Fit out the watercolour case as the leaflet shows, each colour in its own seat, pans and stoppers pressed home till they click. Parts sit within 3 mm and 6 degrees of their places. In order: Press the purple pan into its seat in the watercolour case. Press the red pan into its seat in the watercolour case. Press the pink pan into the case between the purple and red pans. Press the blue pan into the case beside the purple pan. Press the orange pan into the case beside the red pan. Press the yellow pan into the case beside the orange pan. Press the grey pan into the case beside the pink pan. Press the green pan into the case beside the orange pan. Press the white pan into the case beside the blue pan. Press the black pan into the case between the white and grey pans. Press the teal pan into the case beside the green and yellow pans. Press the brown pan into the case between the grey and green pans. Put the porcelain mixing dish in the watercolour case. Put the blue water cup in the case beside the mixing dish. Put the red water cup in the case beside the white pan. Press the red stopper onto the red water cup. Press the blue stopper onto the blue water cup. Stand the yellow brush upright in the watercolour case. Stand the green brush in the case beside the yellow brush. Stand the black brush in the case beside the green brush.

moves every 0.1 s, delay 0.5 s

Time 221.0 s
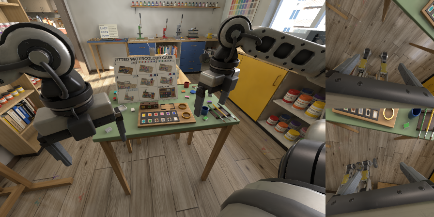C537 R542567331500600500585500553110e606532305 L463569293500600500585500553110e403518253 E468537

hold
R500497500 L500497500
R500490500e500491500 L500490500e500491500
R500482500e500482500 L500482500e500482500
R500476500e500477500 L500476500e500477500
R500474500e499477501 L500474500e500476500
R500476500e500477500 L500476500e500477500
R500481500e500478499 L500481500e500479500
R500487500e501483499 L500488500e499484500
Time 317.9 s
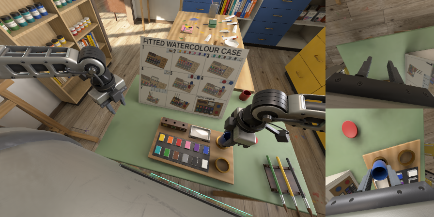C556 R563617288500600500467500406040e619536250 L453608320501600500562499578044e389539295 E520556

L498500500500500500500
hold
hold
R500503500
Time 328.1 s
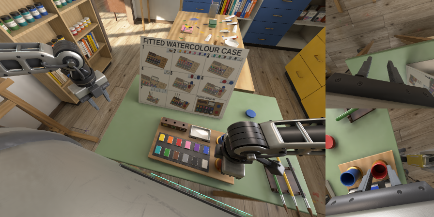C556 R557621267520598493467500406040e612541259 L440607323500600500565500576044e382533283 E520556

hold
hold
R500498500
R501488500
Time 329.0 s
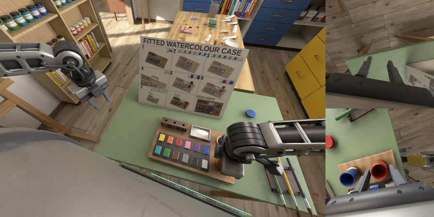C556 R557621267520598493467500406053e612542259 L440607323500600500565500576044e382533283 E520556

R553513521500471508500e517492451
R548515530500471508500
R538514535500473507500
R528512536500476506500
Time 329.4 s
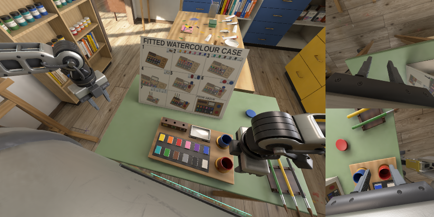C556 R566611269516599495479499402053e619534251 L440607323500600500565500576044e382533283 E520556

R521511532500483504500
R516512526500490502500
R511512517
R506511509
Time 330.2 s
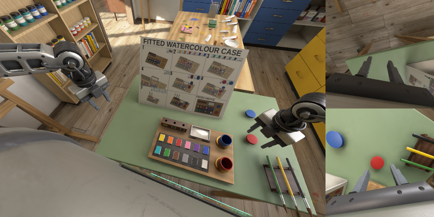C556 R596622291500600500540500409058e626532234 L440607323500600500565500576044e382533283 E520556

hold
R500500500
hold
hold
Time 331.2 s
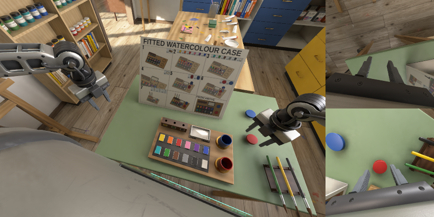C556 R597625292500600500541500409058e625534237 L440607323500600500565500576044e382533283 E520556

R500501500500500500460
R500500500500500500460
R500500500500500500490
R500500500500500500490
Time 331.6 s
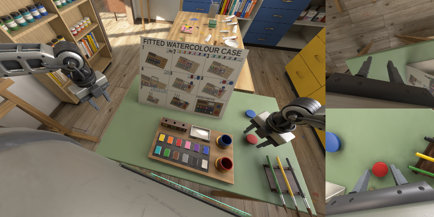C556 R597629292500600500541500409058e624536238 L440607323500600500565500576044e382533283 E520556

R500500500500500500490
R500498499
R496490497
R490482494500502500500e503489494
R481478488500508500500e503489493
R472479482500515500500e502491495
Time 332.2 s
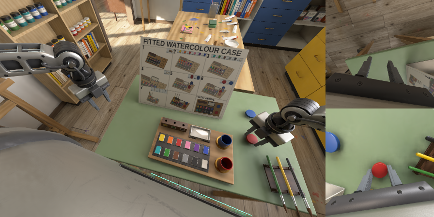C556 R597630292500600500541500409041e624536238 L440607323500600500565500576044e382533283 E520556

R464481477500522500500
R459482474500527500500
R457481473500530500500
R458482473500530501500
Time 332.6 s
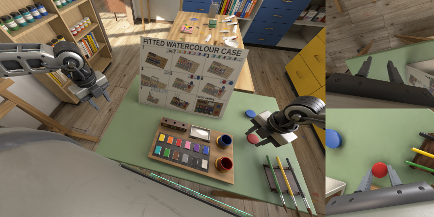C556 R594625291500600500539500408041e625534237 L440607323500600500565500576044e382533283 E520556

R463485476500527501500
R469489480499522501500
R472494483499514500500e493501519
R475499484500507500500e491502520
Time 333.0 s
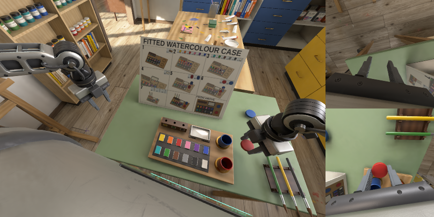C556 R578616281501600500506500400041e626531235 L440607323500600500565500576044e382533283 E520556

R483505489500503500500
R492509494
R498508498
R500504500
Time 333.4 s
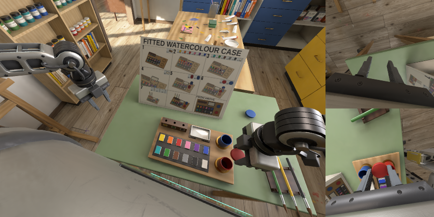C556 R563610271500600500471500404041e624532239 L440607323500600500565500576044e382533283 E520556

R500502501
hold
hold
hold
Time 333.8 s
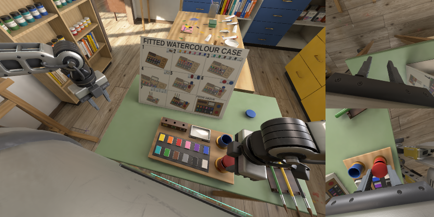C556 R557612267500600500467500406041e621534246 L440607323500600500565500576044e382533283 E520556

hold
R500503500
R501506500
R501508499
R500509499
R500506500
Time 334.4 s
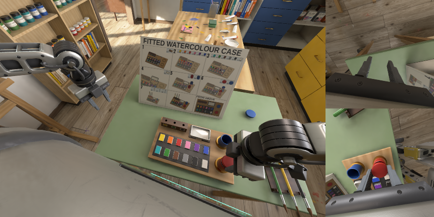C556 R557613267500600500467500406041e621534246 L440607323500600500565500576044e382533283 E520556

R500502500
hold
hold
R500507500
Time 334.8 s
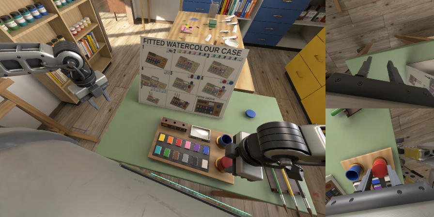C556 R557616267500600500467500406041e621536246 L440607323500600500565500576044e382533283 E520556

R500510500
R500506500
R501501500
R501500500
hold
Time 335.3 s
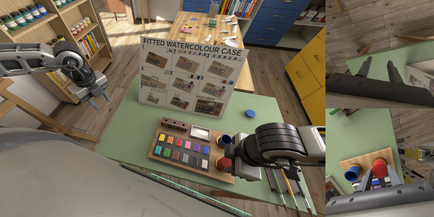C556 R557617267500600500467500406041e621537246 L440607323500600500565500576044e382533283 E520556

hold
hold
R500500500500500500513
hold
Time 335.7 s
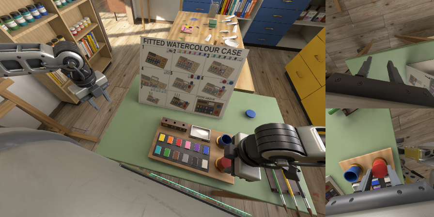C556 R557617267500600500467500406042e621537246 L440607323500600500565500576044e382533283 E520556

hold
hold
hold
hold
R500498501
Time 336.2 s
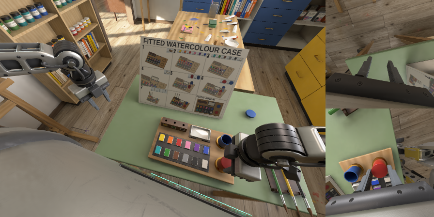C556 R557617267500600500467500406054e621537246 L440607323500600500565500576044e382533283 E520556

R497490503
R495480506500499500500
R501474517500495500500
R512475529500490500503
R527489538500483500500e504483492
R537504541500478500500
R542512542500475500500
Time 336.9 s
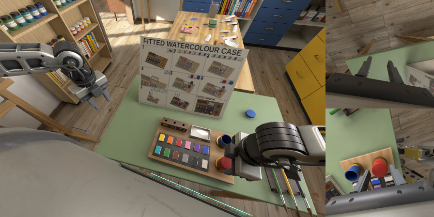C556 R556615267500600500467500406055e621536246 L440607323500600500565500576044e382533283 E520556

R543513542500474500500
R543513542500474500500
R543513542501474500500
R542514542501473500500
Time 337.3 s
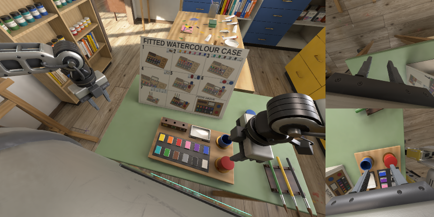C556 R561606278500600500481500402058e622529246 L440607323500600500565500576044e382533283 E520556

R542513541501474499500
R539513538500476499500
R535512535500480500500
R528512529501486500500
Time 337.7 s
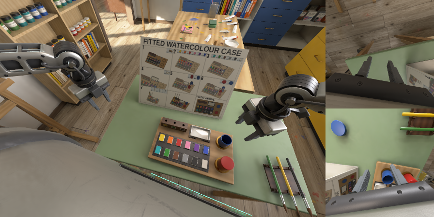C556 R580612296500600499518499402058e622530245 L440607323500600500565500576044e382533283 E520556

R523512523501492499500
R515512515
R508511508
R503508503
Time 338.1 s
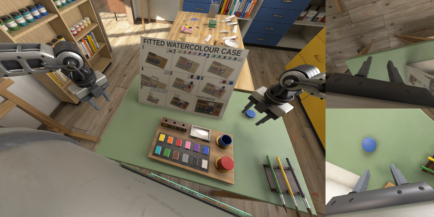C556 R597617313500600499552499415058e619534251 L440607323500600500565500576044e382533283 E520556

R500504502
hold
R500501500
hold
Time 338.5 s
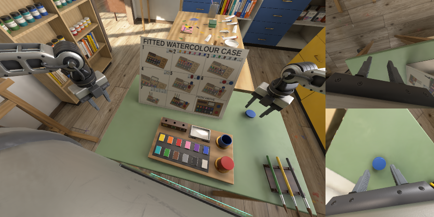C556 R608622323500600499563500423058e614539257 L440607323500600500565500576044e382533283 E520556

hold
hold
R500506499
R500512499
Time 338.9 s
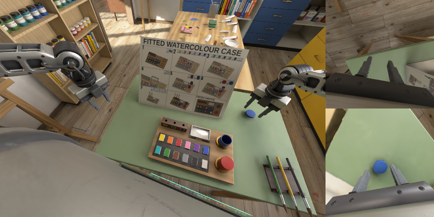C556 R608625324500600500563500422058e613541259 L440607323500600500565500576044e382533283 E520556

R500513499
R500508500
R500504500
R500502500500500500460
R500501500500500500460
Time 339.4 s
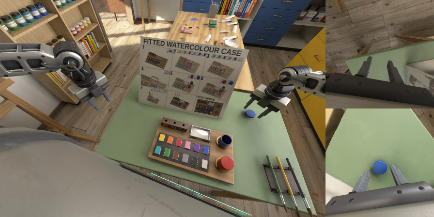C556 R608627324500600500563500422058e613541258 L440607323500600500565500576044e382533283 E520556

R500500500500500500460
R500500500500500500490
R500500500500500500490
R500500500500500500490
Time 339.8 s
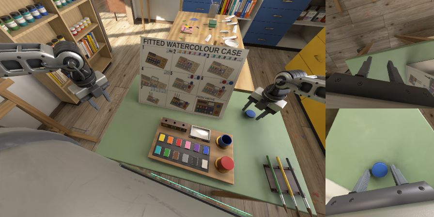C556 R608630324500600500563500422058e612544259 L440607323500600500565500576044e382533283 E520556

R500498500e500495501
R496490496
R490481492500501500500
R482479485500507500500
R473482479500515500500
R467484473500523500500
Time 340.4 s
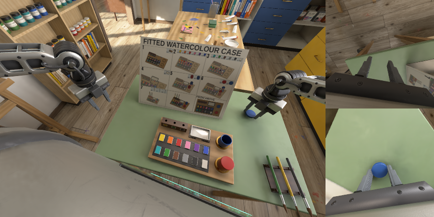C556 R608630324500600500563500422041e612544259 L440607323500600500565500576044e382533283 E520556

R463485470500529501500
R462485469499532501500
R461486470499532501500
R461486470500532500500
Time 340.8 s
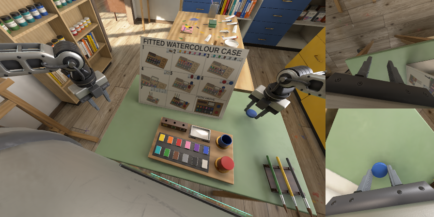C556 R603623319501600500557500418041e615538256 L440607323500600500565500576044e382533283 E520556

R462486470500531500500e501491497 Le500500500
R467488473500527501500e500493499
R472491477499522501500e499495502
R475496480499515500500
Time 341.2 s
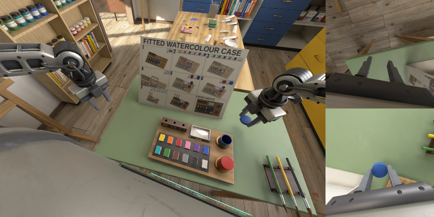C556 R587616307500600500519500402041e619533250 L440607323500600500565500576044e382533283 E520556

R476500482500508500500
R483507487
R492509494
R498508498
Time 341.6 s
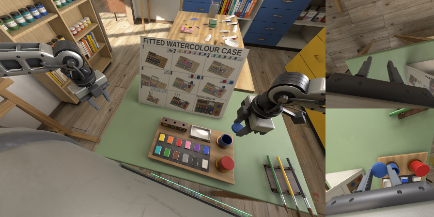C556 R572610295500600501477501403041e620528248 L440606323500600500565500576044e382533283 E520556

R500505500
R500502500
hold
hold
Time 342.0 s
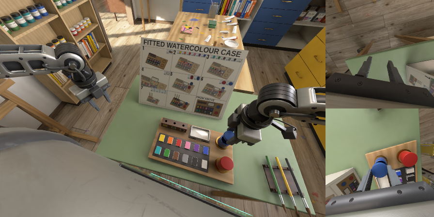C556 R563612288500600500467500406041e619531250 L440608323500600500565500576044e383533284 E520556

R500500500500501500500
hold
hold
R500503500
R500506499
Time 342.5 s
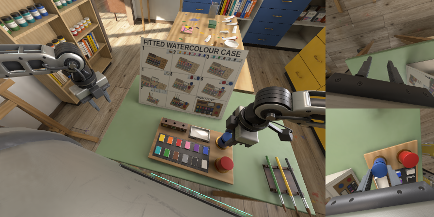C556 R563614288500600500467500406041e619532251 L440608323500600500565500576044e382533284 E520556

R500508499
R501509500
R500506500
R500502500
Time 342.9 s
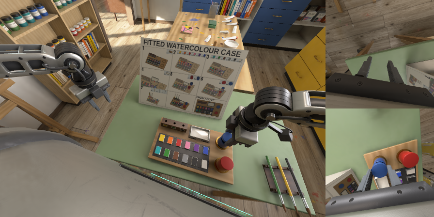C556 R563614288500600500466500406041e619532251 L440608323500600500565500576044e382533284 E520556

hold
hold
R500507500
R500510500
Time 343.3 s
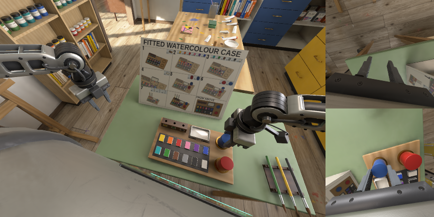C556 R563618288500600500466500406041e618534251 L440608323500600500565500576044e382533284 E520556

R500506500
R500501500
hold
R500501500
hold
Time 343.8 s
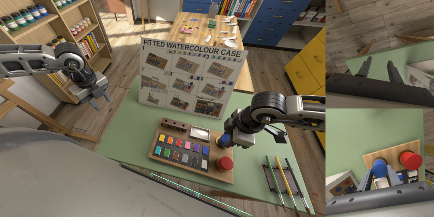C556 R563618288500600500466500406041e619534252 L440608323500600500565500576044e383533284 E520556

hold
R500501500500500500514
hold
R500500500
hold
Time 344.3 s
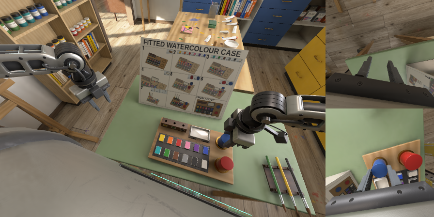C556 R563618288500600500466500406041e618534252 L440608323500600500565500576044e383533284 E520556

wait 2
R501498500
R502489498
R505480496
R513481489502505502500
R521488483505512504467
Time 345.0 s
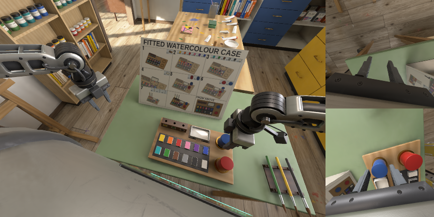C556 R563618288500600500466500406055e618534252 L440608323500600500565500576044e382533284 E520556

R526497479508519505500
R526503479510524506500
R526507479511527507500
R527508479511528507500
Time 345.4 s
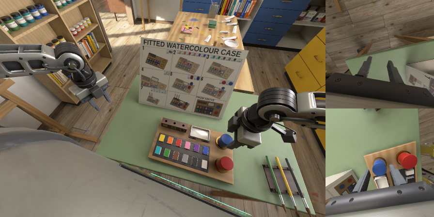C556 R565612287500600501466501406055e620532249 L440608323500600500565500576044e383533284 E520556

R528507479511528507500
R528507480512527507500
R528507480512527507500e485501436
R529507479512527507500e479500439
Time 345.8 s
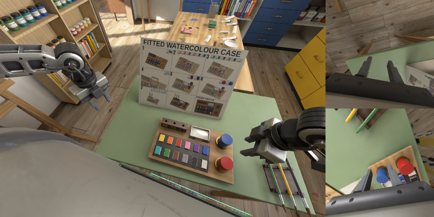C556 R575611278494599515439508421028e628533227 L440608323500600500565500576044e382533284 E520556

R529506479512527507500e476499444
R529506480511527507500e475498451
R526507481510524507500
R523507483509520506500
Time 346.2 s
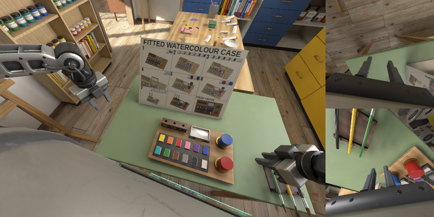C556 R587615269494594534412511454022e627535198 L440608323500600500565500576044e382533284 E520556

R522508483506514504500
R520509484503509502500
R514511488
R508511494
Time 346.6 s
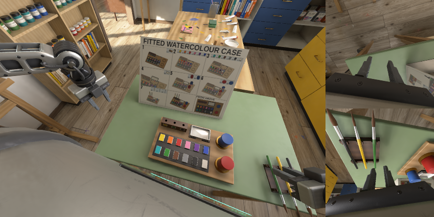C556 R600616260501586551400505494022e617534174 L440607323500600500565500576044e382533283 E520556

R504508498
hold
R500501500
hold
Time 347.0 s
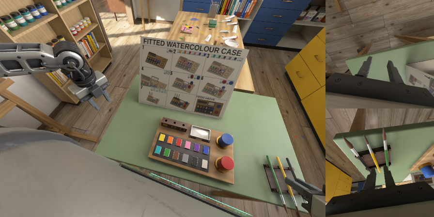C556 R608620253507582557401500513022e609533164 L440607323500600500565500576044e382533283 E520556

hold
hold
hold
hold
R501506504
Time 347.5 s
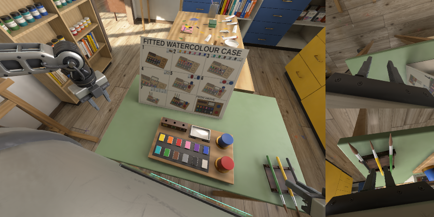C556 R610623252507582557401500513022e610534164 L440607323500600500565500576044e382533283 E520556

R501511508
R502512509
R501510507
R500507505e507503510
R500504503e507498509
R500503501e505497506
R500501501501501500485e502499503
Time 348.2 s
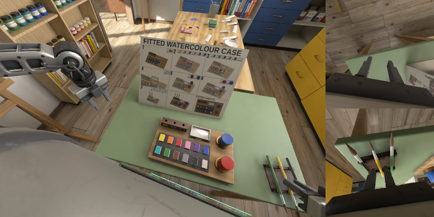C556 R610625254507582557401500513022e611536166 L440607323500600500565500576044e382533283 E520556

R500500500e501499502
R500500500500500500500
hold
hold
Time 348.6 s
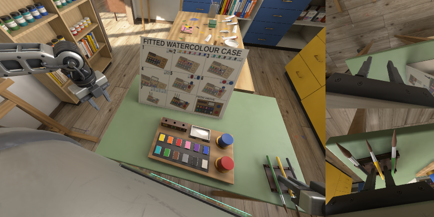C556 R610628256507582557401500513022e614538170 L440607323500600500565500576044e382533283 E520556

hold
R500498500
R500488500
R498477502
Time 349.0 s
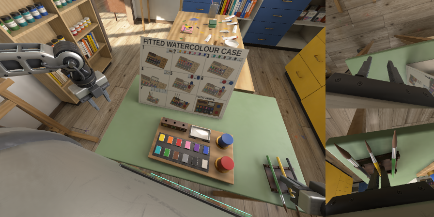C556 R610629256508582557401500513007e615537171 L440607323500600500565500576044e382533283 E520556

R489468509497503503500
R479464517494506507500
R468472524490511513500
R461483529487515517500
R458489531485517519500
